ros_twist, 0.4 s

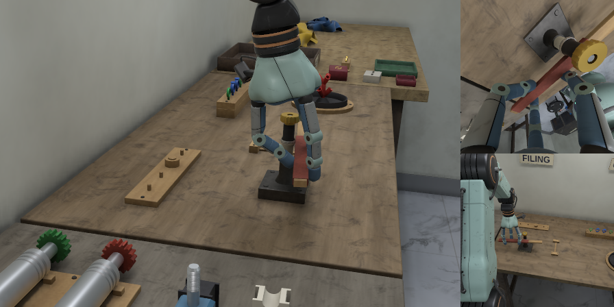R 401 -115 884, -23 3 -97, -97 9 23, 48, tips 0 -11 144, 40 29 154, -34 12 156. Camera 643 634 1168, -18 -92 -34, -98 18 4

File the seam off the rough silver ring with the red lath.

twist: {linear: {x: -0.008, y: -0.054, z: 0.001}, angular: {x: 0.00, y: -0.01, z: -0.15}}
gripper: {position: 0.034}
thumb: {thumb_x: 0.000, thumb_y: 0.000, thumb_z: 0.000}
index: {index_x: 0.000, index_y: 0.000, index_z: 0.000}
middle: {middle_x: 0.000, middle_y: 0.000, middle_z: 0.000}
